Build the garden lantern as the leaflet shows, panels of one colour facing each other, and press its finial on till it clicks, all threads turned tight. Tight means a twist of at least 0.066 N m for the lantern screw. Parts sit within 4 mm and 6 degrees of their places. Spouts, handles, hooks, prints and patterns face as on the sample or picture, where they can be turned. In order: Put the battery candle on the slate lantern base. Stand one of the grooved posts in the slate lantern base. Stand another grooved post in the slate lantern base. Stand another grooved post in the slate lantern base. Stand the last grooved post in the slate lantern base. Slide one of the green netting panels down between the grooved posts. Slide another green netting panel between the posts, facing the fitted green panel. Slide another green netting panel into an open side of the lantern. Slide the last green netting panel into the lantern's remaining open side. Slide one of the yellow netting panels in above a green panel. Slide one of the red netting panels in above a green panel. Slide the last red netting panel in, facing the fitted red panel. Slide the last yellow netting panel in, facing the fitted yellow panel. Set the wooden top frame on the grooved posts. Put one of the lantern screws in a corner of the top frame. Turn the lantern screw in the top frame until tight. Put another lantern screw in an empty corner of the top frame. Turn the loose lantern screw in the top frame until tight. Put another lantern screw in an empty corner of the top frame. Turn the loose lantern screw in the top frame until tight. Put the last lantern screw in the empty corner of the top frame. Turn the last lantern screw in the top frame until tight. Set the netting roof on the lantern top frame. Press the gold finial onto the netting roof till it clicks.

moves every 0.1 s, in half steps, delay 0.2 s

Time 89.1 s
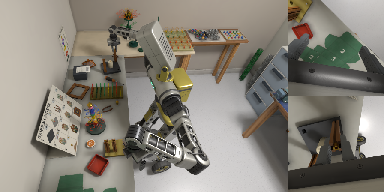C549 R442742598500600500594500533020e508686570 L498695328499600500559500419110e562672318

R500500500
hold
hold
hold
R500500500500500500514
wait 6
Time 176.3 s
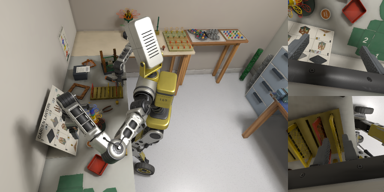C549 R463761503501600501599499513027e492696568 L425695366500600500514500401110e476672326

hold
R500500500500500500472
hold
hold
hold
hold
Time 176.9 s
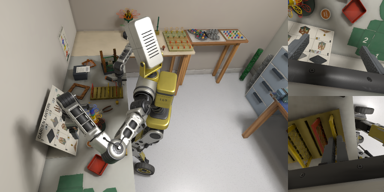C549 R463761503501600501599499513003e492696568 L425695366500600500514500401110e476672326

hold
R500482500
R498464500
R498454502
R498448502
R500434508e508462506
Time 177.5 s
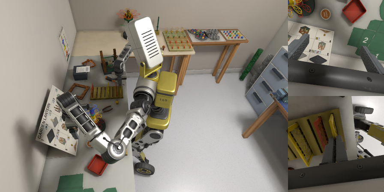C549 R462755503500600500599500513003e492693569 L425695366500600500514500401110e476672326

R498420517
R494412534498498500500
R489416552498496498500
R487424567498494498500
R485434577500494500500
